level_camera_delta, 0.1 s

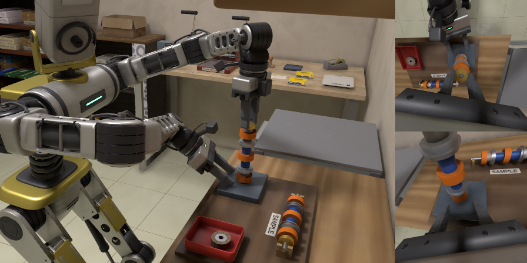R 97 508 839, 77 63 -8, -10 0 -99, 54. L 136 346 834, 1 100 -1, 60 0 80, 29. Base. Camera 554, 1 41 91, 100 -2 0

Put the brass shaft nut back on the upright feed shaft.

R499509499500500503500 L501502500500498500471 B500500500
